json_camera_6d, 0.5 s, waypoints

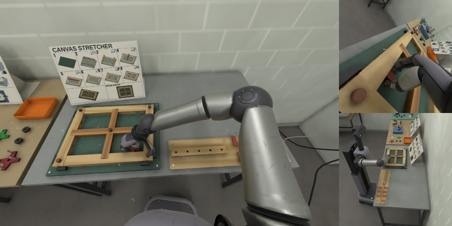R -162 158 582, 0 59 81, -99 8 -6, 23, tips 11 21 105, 20 55 106, 5 57 106, -8 35 47. Base. Head 7 53. Camera 581, 0 -60 -80
{"arm": {"position": [-0.162, 0.158, 0.582], "rotation": [0.102, 0.805, -0.584, -0.995, 0.084, -0.058], "gripper": 0.023, "thumb": [0.011, 0.021, 0.105], "index": [0.020, 0.055, 0.106], "middle": [0.005, 0.057, 0.106], "ring": [-0.008, 0.035, 0.047]}, "base": [0.000, 0.000, 0.000], "head": [0.115, 0.930]}

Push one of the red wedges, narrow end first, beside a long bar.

{"arm": {"position": [-0.162, 0.158, 0.582], "rotation": [0.099, 0.806, -0.584, -0.995, 0.081, -0.057], "gripper": 0.034, "thumb": [0.013, 0.017, 0.104], "index": [0.020, 0.066, 0.105], "middle": [0.005, 0.062, 0.105], "ring": [-0.008, 0.034, 0.055]}, "base": [0.000, 0.000, 0.000], "head": [0.110, 0.930]}
